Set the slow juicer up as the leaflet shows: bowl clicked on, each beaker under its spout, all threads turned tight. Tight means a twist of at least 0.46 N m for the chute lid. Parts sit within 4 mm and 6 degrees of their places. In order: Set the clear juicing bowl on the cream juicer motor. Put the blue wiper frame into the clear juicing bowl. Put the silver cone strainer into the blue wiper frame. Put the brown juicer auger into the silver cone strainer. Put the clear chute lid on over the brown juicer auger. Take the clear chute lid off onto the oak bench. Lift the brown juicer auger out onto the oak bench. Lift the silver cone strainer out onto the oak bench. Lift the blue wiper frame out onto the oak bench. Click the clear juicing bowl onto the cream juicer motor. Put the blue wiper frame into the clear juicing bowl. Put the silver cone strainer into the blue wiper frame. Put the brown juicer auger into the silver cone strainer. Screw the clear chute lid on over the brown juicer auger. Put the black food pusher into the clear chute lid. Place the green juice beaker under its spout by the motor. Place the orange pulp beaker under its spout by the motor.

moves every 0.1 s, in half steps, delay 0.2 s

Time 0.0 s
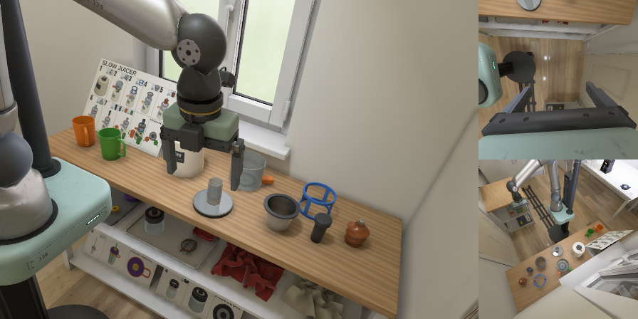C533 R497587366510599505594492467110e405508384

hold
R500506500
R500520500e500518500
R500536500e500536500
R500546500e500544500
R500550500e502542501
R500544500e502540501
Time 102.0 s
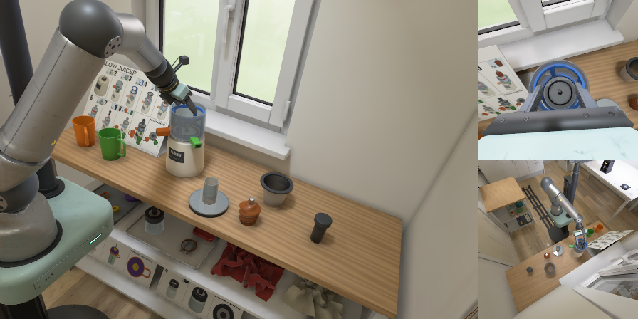C533 R474622511539577551579500439066e442538400

R503512505
R503504503500500500532
R502498501
hold
hold
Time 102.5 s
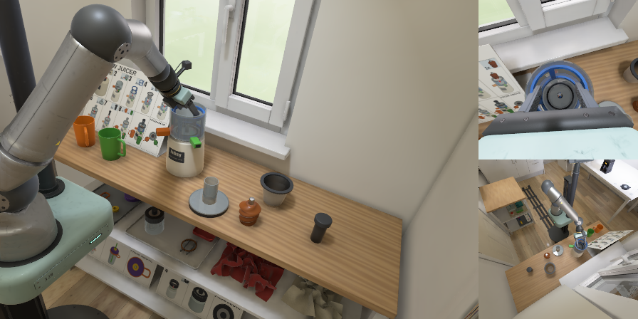C533 R476626513539577551579500439083e445541403

R500498500
hold
hold
hold
hold
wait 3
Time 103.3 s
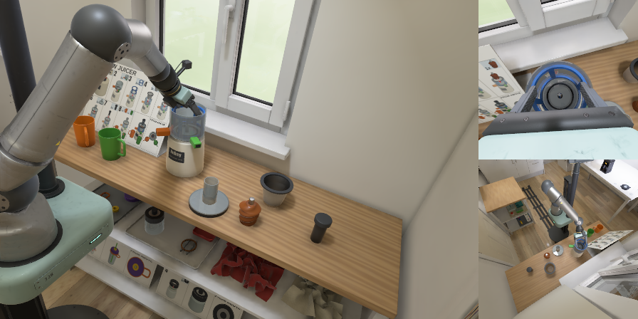C533 R476626513539577551579500439087e445541403

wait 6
R500496500502500501523
R500472500
R500444500
R498424499e490490475
R500418500e492492475
R502418501e491492479
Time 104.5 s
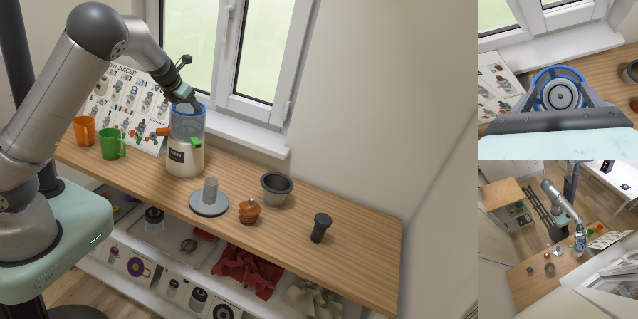C533 R476619513539577551579501439087e443539400

R502422501e492494483
R511440497e499498487
R526462495e509504490
R555478490500502500500e521512491
R579488484501504498500e531520492
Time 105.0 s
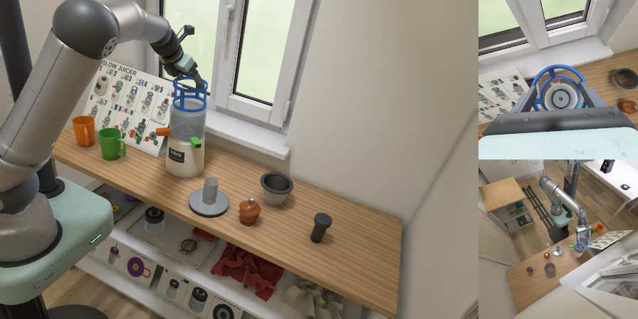C533 R476598513539577551579501439087e442538394

R597498479500508500500e539524492
R601506478500510500500e540526497
R598526477500510500500
R587546476500510500500
R572568480501512498500
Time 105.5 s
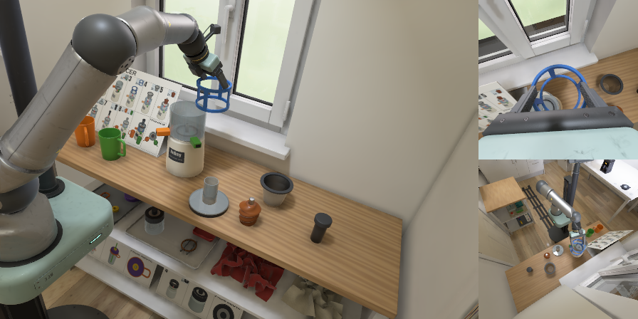C533 R498596508541577549576501435087e451543392

R556584484501512498500
R542592484500510500500
R535598485500510500500
R529600485501512498500e521522520
R524602488500512500500
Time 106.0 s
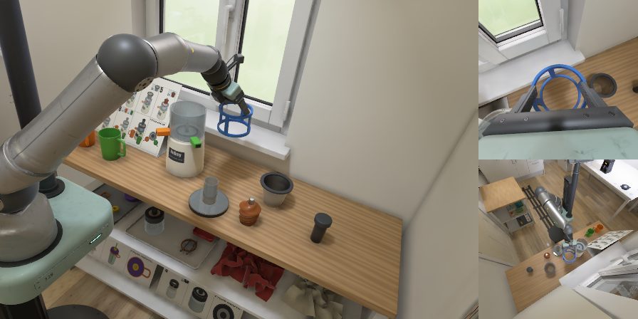C533 R517615503546577544569500428087e459550394

R522600487500510500500
R520602489500510500500
R518602488500510500500
R518600488500508500500e528542526
R515586490500506500500e530544519
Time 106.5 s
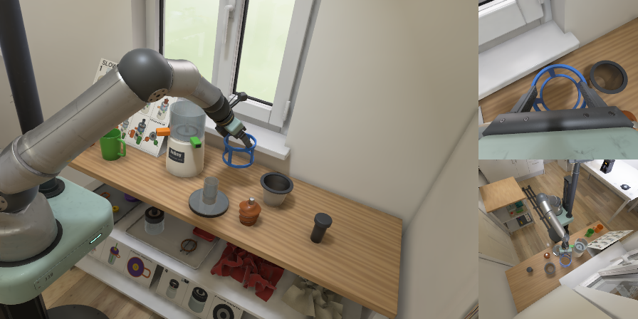C533 R524644499551577539561500421087e465557402

R512568493e525538513
R505544497e516526509
R501524498
R500512500
R500510500
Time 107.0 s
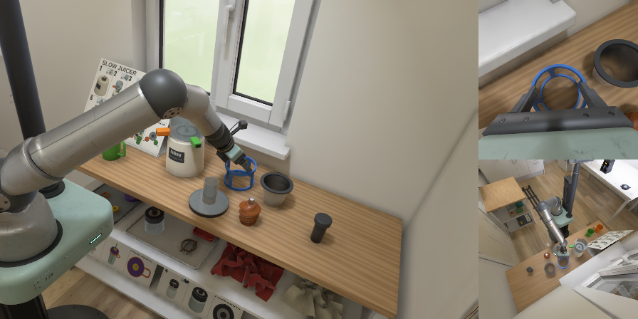C533 R528665497552577537557500418087e472567407

R500512500
hold
hold
hold
hold
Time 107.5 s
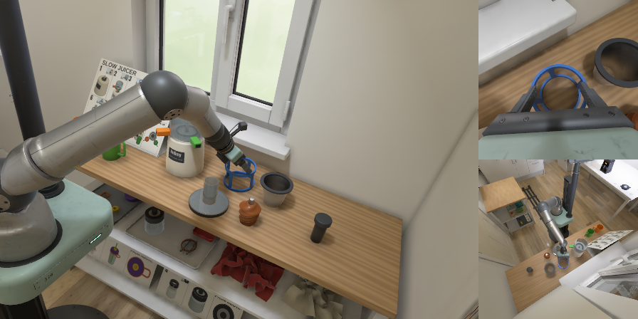C533 R528666497552577537557500418087e472568407

R499510498500500500490
R499510498500500500490
R501508498500502500490
R500498500501500498489
hold
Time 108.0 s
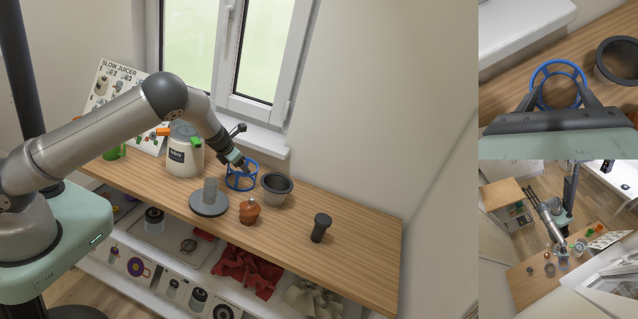C533 R528667497552577537558500418077e472568407

R502498501502500501500
hold
R500500500
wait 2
R500496500
R494470498
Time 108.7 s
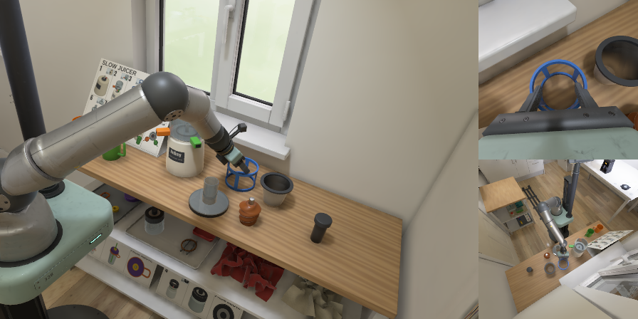C533 R528667497553577537557501418066e472568407

R489440495
R478416496498496499500
R466404501498490499504e461444469
R459398505500488500500e462448463
R457402507500488500503e460452464
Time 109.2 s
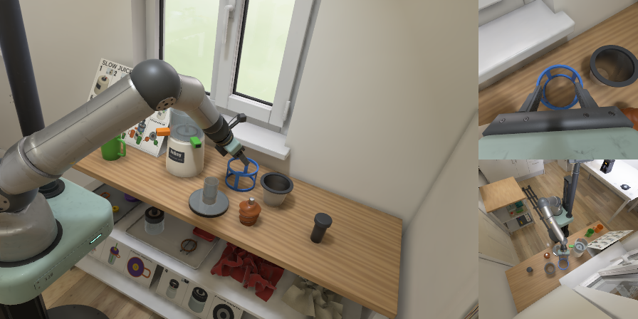C533 R526658496553576537558500418066e467560404

R449406511500486500500
R445406512499486502503
R439412512499486502500
R429424516500486500500
R414444520500488500500
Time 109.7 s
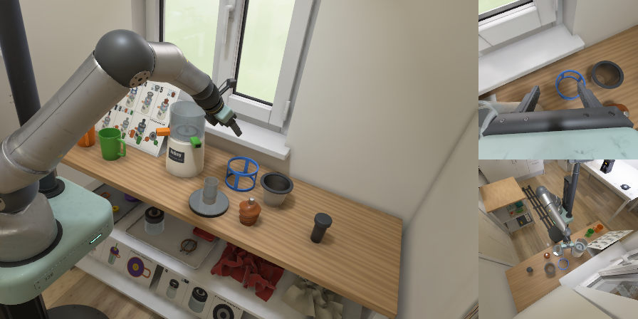C533 R513630498548576543567500426076e455547395

R402464523500488500500
R396486525500486500500
R398502526500488500503e468482510
R412510526499492502500e475488516
R433512519499496502500e476490518
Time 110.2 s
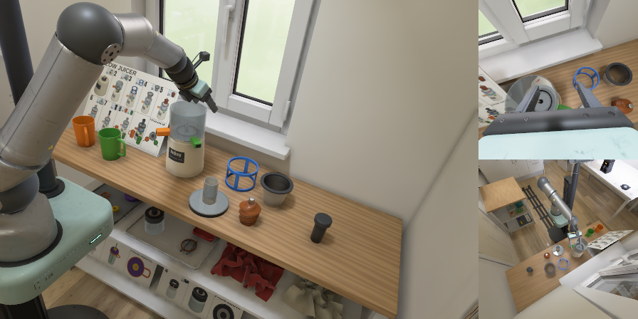C533 R490614504542576549576500435076e443538393

R462508510
R489502503500498500500
R500500500
hold
hold
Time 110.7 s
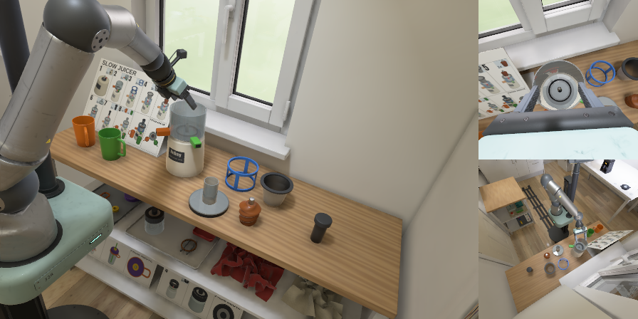C533 R472616508539577551579500439079e438536396

hold
R508516510
R513532520
R515538523
R512532516
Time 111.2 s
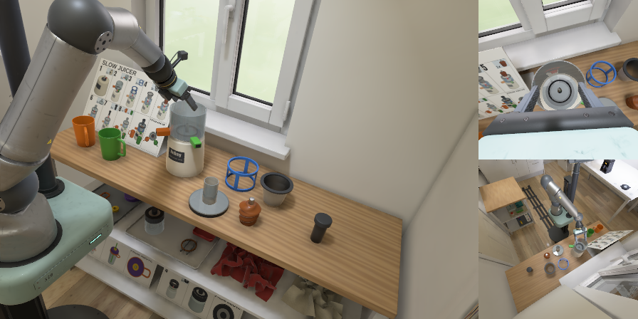C533 R473619510539577551580500439079e439536397

R508518508
R503506503500500500532
R500500500
R500498500
hold
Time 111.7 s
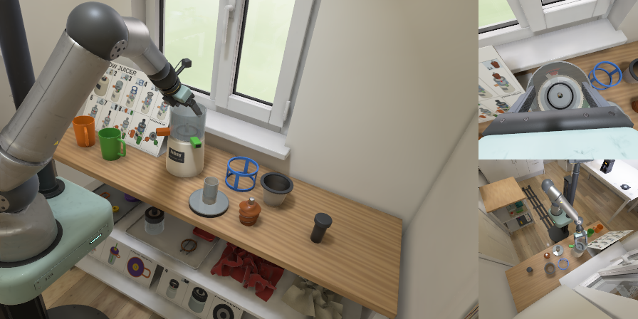C533 R475624513539577551580500439101e443540402

R500496500
hold
hold
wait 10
R499474502
R499452502
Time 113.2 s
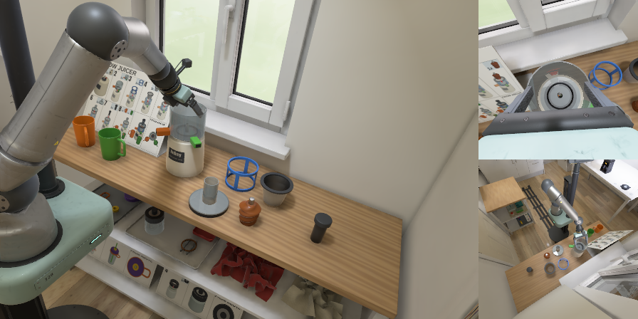C533 R475624513538577551580501439103e444540402

R498442499501502498500
R501454498500504500500
R501468498500510500500
R499486496500518500500
R498496499501514498500
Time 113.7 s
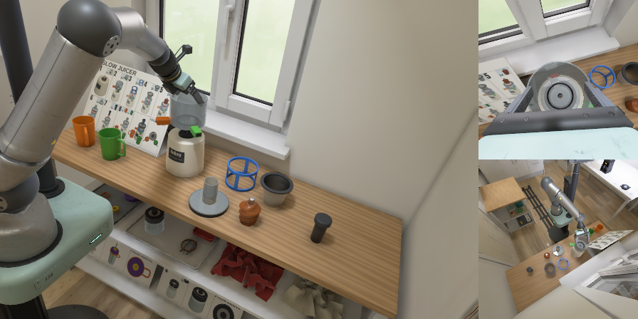C533 R475613513540577550578500438103e441538399

hold
hold
hold
hold
hold
hold
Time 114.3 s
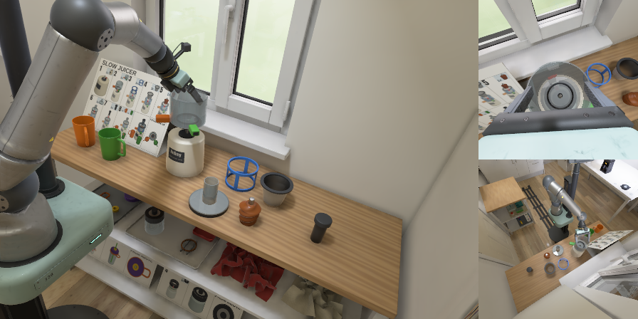C533 R475612513544576547573500432103e438536401

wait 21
R500518500
R500538500
R498546499
R499542498
R501534498
R498528499
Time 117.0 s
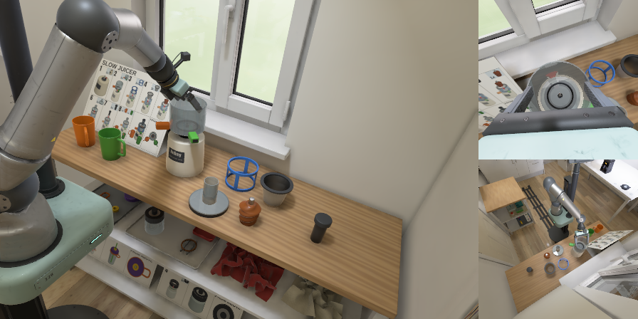C533 R475620513544576547573500432103e439538403

R498524499
R501530498
R500530500
hold
hold
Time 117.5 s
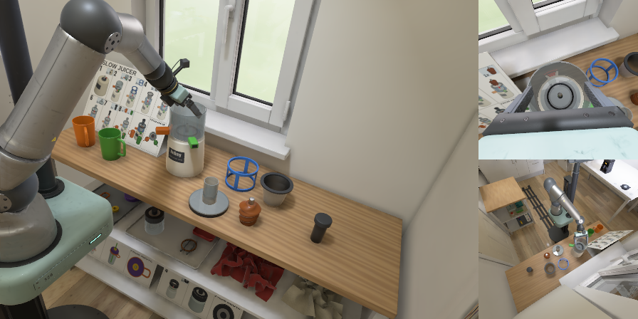C533 R475624513545575548573500432103e440538405

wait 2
R498520499
R498512499
R498504499
R498496499
R498494499
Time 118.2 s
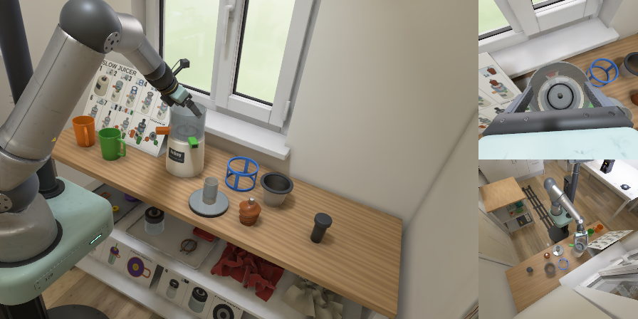C533 R475624513545575548573501432103e440538405

hold
hold
hold
hold
R498496499498500501490
R498498499498502501490
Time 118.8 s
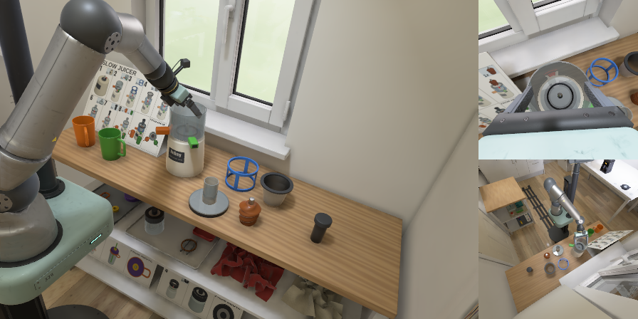C533 R475624513544576548573501432103e440538405

R499502498498502501486
hold
R501502498
hold
hold
hold
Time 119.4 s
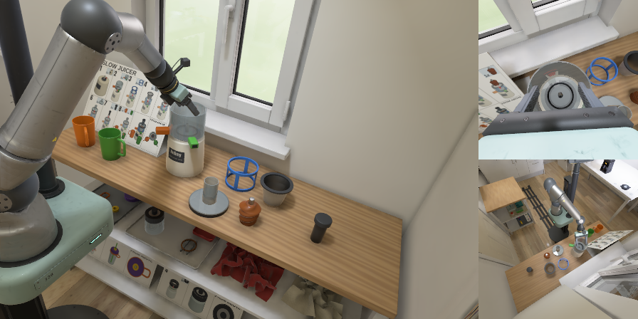C533 R475624513544577547572500431079e440538405

R499480498
R500460494
R516462488
R542474482500500500497
R568480477500502500497e528510474
R586486472500504500500
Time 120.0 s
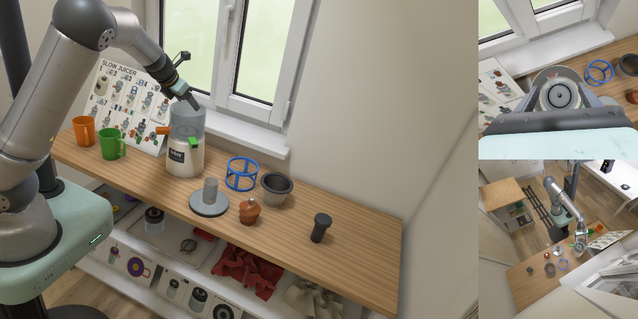C533 R476618511544577547572500431079e438537402

R596500468500504500500
R596516468500504500495
R588538468500506500500
R576558471501506498497
R562572478501504498500
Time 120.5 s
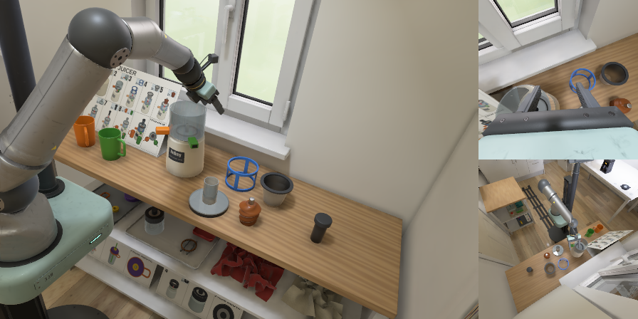C533 R499616503545577545570500429071e448541395

R553584481500504500500
R544592483500506500500e536536518
R537594487500506500500e535538522
R534594491500504500500e536540527
R531592494500504500497e539544525
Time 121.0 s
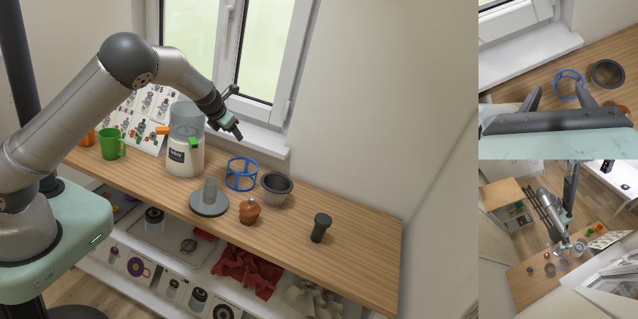C533 R517637497548577543567500426068e459550398

R526580495
R521562498501502498500
R511534499
hold
R501500498
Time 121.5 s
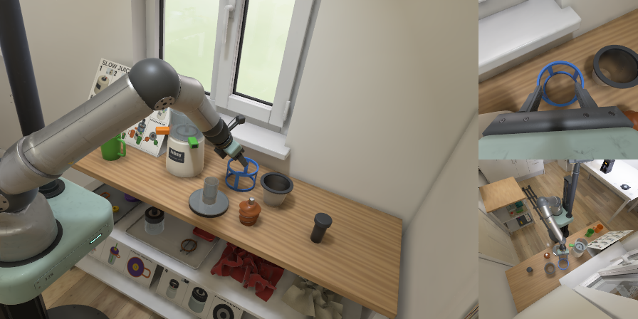C533 R524659495549577541565500424065e468562404

hold
hold
hold
R511498507
R521502514
R524520517
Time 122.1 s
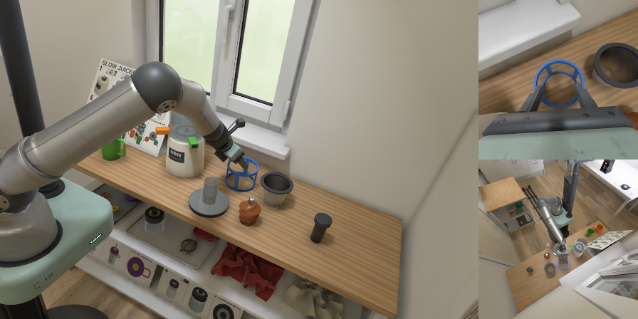C533 R525662495549576541564500423065e469563404

R521532516
R511524511
R505508504500500500533
hold
R500498500
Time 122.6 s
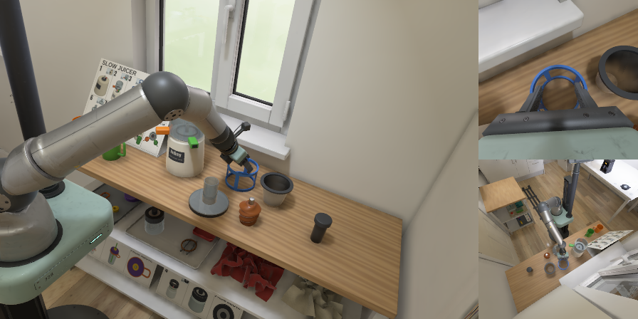C533 R530667499549577541564500423065e472569408

hold
hold
hold
hold
hold
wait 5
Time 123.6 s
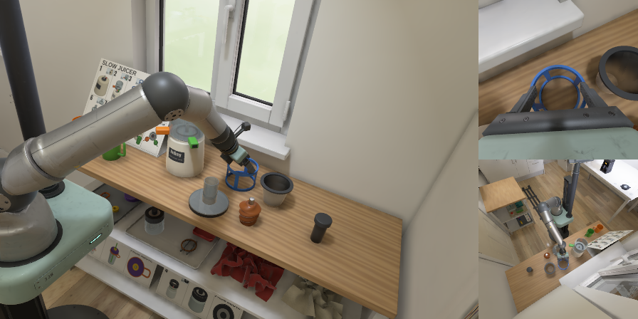C533 R530666499549577541564500423087e472569408

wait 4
R499470502500500500523
R498440501
R491414502500502500500e477460479
R486406505500504500500e473458476
R479400507e468456481
R475400510500504500500e465458482
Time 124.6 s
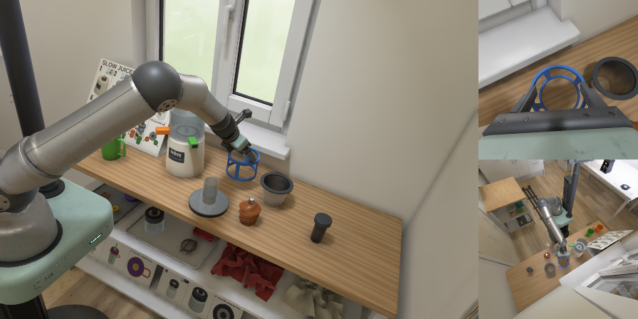C533 R529652500549577541563500423087e469563405

R473400509
R470400511500504500500
R468400510500504500500
R466404511500504500500
R464406511500504500500
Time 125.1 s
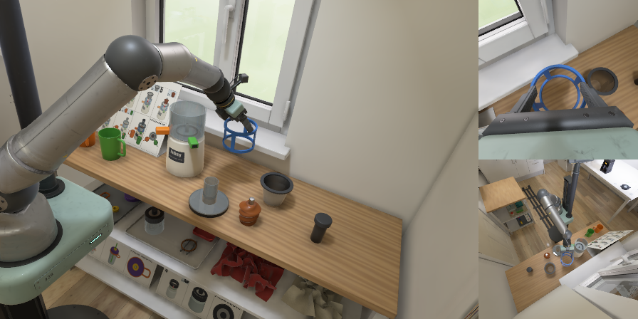C533 R521624502551577539561500421087e459551400

R457408513500504500500
R444418516500504500500
R431432518500504500500
R414456520500504500500e455474506
R403478521500504500500
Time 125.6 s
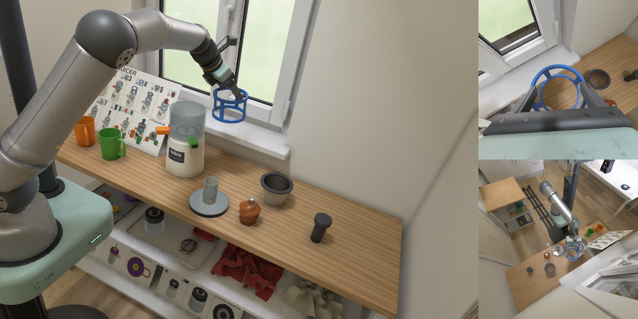C533 R508599506552577537558500418087e448542400

R402496519500504500500
R404508519
R419514517500502500500
R437516512
R465510507
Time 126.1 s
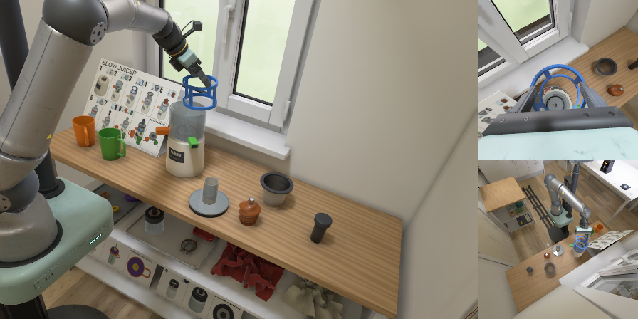C533 R482596511554576536555500417087e434535402

R489502503
R500502500
hold
R500500500
hold
hold
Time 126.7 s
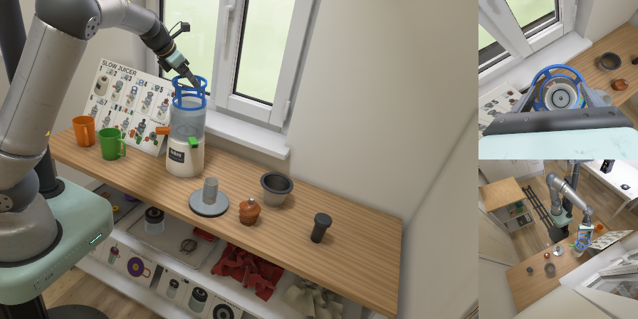C533 R475598512554576535555500416087e431534404

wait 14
R500506500494500507500
R502514499491500512500
R502524501495500509500
R498534499
R498550499
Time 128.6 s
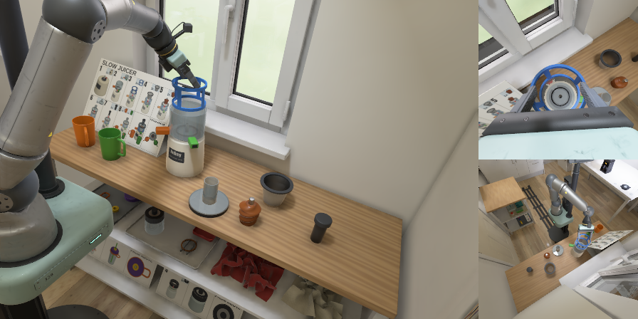C533 R476599512550580532555500416087e434535405

R502562501
R499568502
R500568500
R500558500
R498544499e518512511
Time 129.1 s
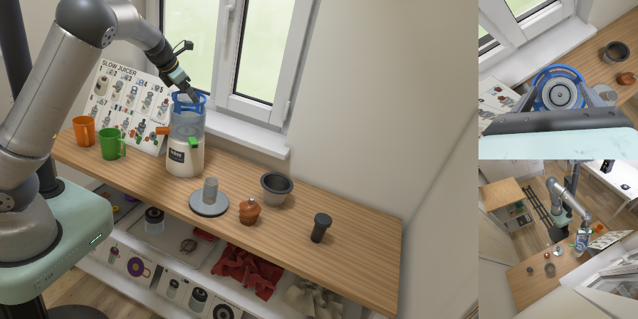C533 R476614512549581532555500416087e437538408

R498534499
R501526498
R500514500
R500508500
hold
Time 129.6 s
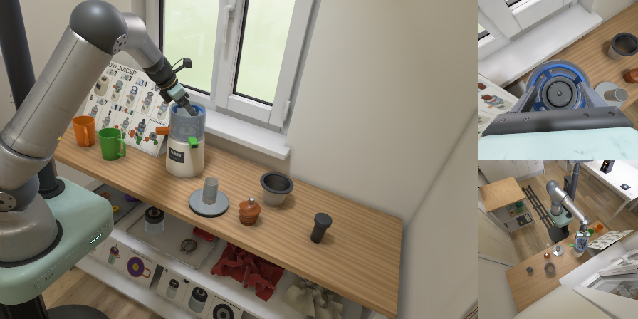C533 R476626512549581532555500416087e441541411

hold
R500508500500500500500
hold
R500506500
R500502500
R500500500
hold
R500500500500500500490
R500500500500500500490
R500500500500500500486
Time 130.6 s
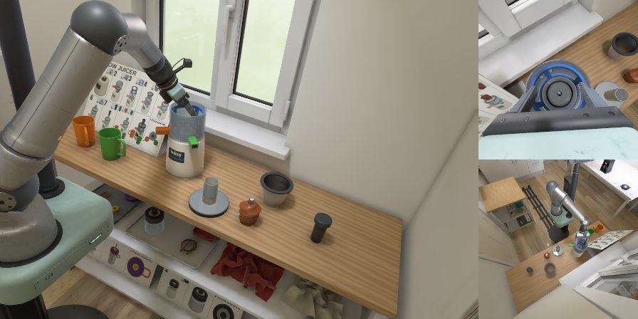C533 R476626512549581532555500416087e441541411

hold
hold
hold
R496476499
R497456495
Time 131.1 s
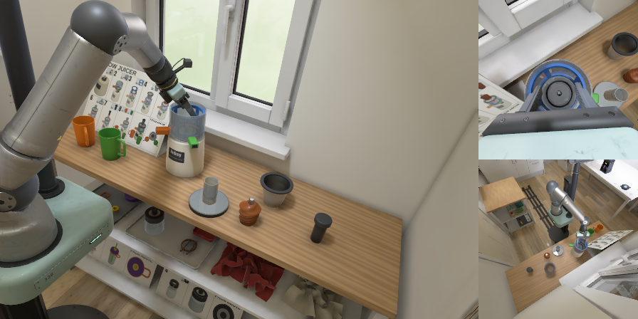C533 R476626512549581532555500416065e441541411

R509456490
R529470483
R555480474500502500500
R578486463502504499497
R592498459502504499500
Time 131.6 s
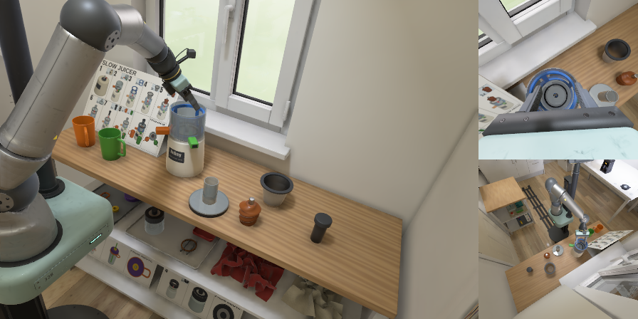C533 R480617509549581532555500416065e439538407

R595510457501506498500
R590524458501506498500
R588534460501506496497
R583544461503506497500
R581552462502506499500e542528489
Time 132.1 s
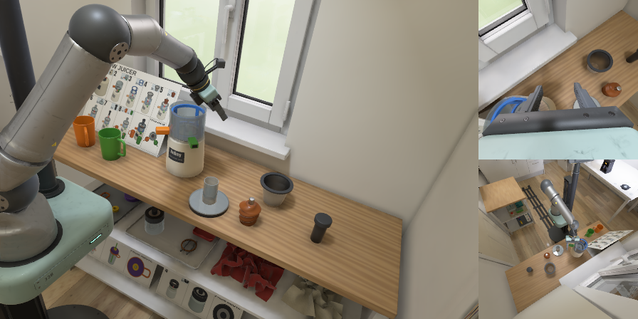C533 R505619498552580530550500414059e445540401

R577558461501506498500e544532491
R576560463501506496496
R574560466
R574562466501504498500
R574562464501506496500
